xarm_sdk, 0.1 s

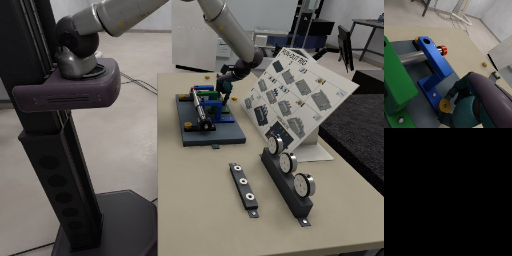R 580 92 912, -1 -1 -100, -34 94 -1, 11, tips 15 28 125, 16 65 125, 7 44 75, -9 40 68, -20 39 62. Base. Camera 240 -740 1331, 20 81 -55, 98 -22 4
arm.set_servo_cartesian([579.9, 91.9, 911.8, -179.5, -0.5, -159.8])
arm.set_gripper_position(99)
arm.move_thumb(15.1, 28.2, 125.3)
arm.move_index(16.0, 64.5, 125.4)
arm.move_middle(6.7, 44.1, 75.4)
arm.move_ring(-9.3, 40.0, 67.7)
arm.move_little(-20.5, 39.0, 61.7)
base.move(0.0, 0.0, 0.0)

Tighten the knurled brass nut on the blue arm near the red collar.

arm.set_servo_cartesian([579.2, 91.6, 912.1, -179.5, -0.5, -159.9])
arm.set_gripper_position(148)
arm.move_thumb(15.4, 23.5, 124.7)
arm.move_index(14.9, 69.2, 125.4)
arm.move_middle(6.6, 44.1, 75.0)
arm.move_ring(-9.4, 40.0, 67.2)
arm.move_little(-20.1, 39.1, 61.4)
